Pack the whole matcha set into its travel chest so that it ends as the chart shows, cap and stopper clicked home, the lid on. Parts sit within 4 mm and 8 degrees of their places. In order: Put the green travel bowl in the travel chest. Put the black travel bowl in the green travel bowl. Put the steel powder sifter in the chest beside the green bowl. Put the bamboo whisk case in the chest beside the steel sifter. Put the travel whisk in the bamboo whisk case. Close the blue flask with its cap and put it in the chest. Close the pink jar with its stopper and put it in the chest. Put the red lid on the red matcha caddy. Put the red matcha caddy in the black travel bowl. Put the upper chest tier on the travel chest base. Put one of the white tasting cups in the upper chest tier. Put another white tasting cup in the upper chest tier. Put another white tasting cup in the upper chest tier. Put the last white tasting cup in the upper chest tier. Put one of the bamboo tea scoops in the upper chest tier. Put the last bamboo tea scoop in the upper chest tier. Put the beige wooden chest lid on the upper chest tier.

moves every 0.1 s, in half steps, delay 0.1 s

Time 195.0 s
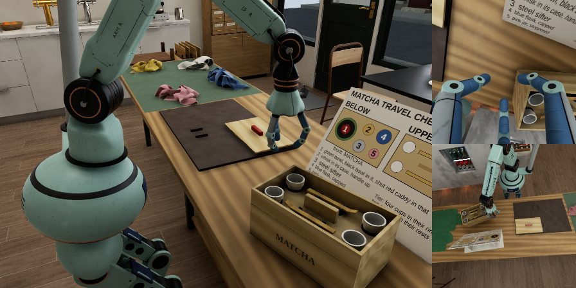C528 R540604455502600500544500410055t500465647i530518646m469518647e467493458

R495508625502434502500
R495508625503434504500
R497510625503434504500
R497510625502434502500
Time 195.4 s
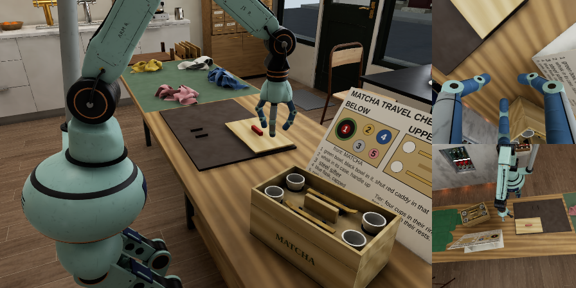C528 R539606480500600501579501438055t500465647i530518646m469518647e468495468

R496508623502434502500
R496510623500434502500
R497512625500434502500
R495512625502434502500
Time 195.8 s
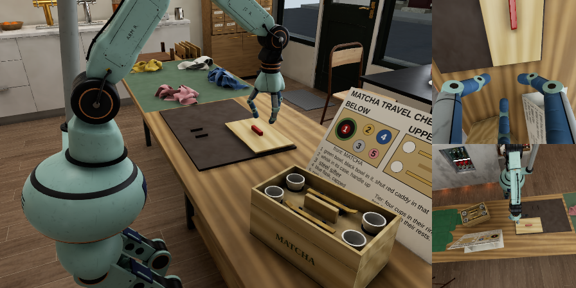C528 R537608510498600500600502491055t500465647i531518646m469518647e472500479

R494520623502436502500
R497532614500440500500
R498550588500452500500
R498568545502476500500
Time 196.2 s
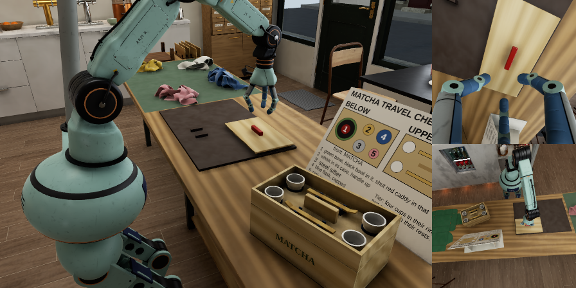C528 R536614533497600498595503532055t500465647i531518646m469518647e476510492

R498572513
R500560500502500500500
R500540498
R502516498
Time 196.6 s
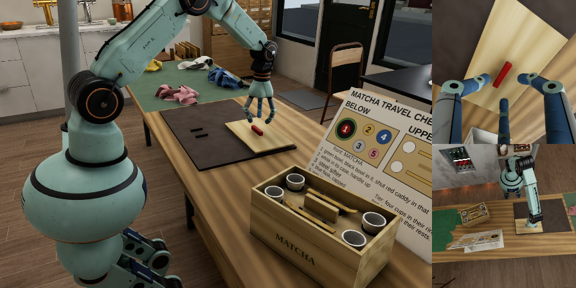C528 R536628537497600499593503538055t500465647i531518646m469518647e480516495

hold
hold
R500500500
R498508500t500512500i490494500m510494500
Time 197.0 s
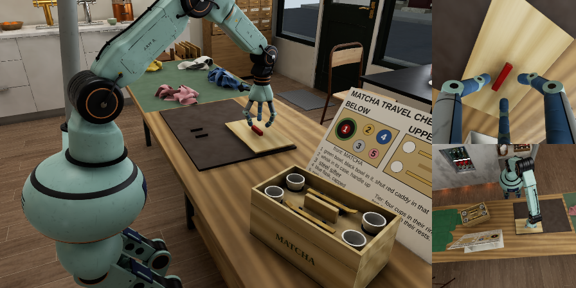C528 R536629536497600499593503538055t500465647i531518646m469518647e480516495

R496524501
R498534500t500512500i490494500m511494500
R500534500t500512500i490494500m511494500
R500524498t500511500i490494500m510494500
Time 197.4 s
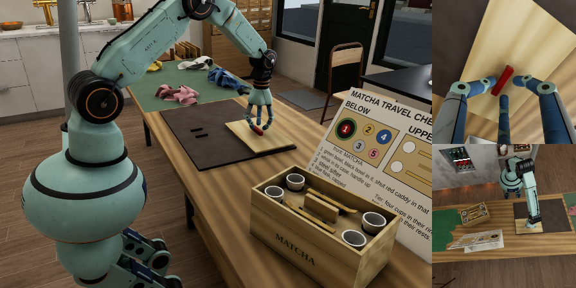C528 R535635536497600499593503538028t500479647i519511647m481511647e482519496

R500512498t500504498i495497498m505497497
R500504500t500514491i484490489m517489488
Rt500524484i474483478m527482477
Rt500528481i473481476m527481476
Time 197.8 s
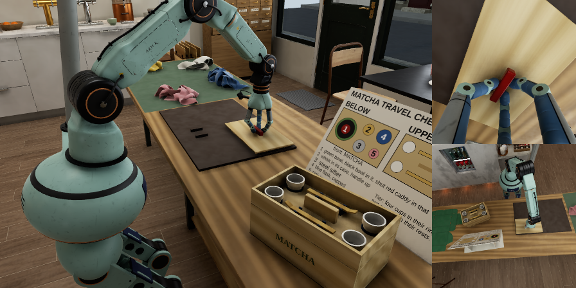C528 R535637536497600499593503537013t500482646i510509643m491509643e482520497

Rt500529481i481481482m519481482
Rt500531480i476481479m519479482
Ri477481479m518479483
Ri477481478m518478482
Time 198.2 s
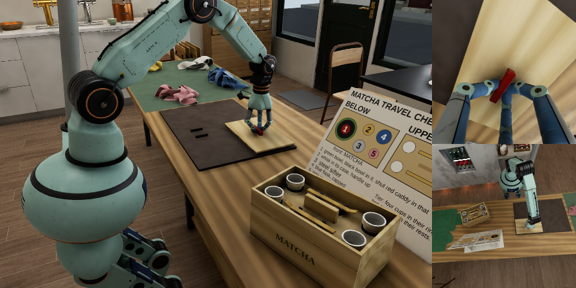C528 R535637536497600499593503537009t500483645i505509641m495509642e482520497

Rt500529481m524481477
R500490500
R500476500i477481478
R500460500
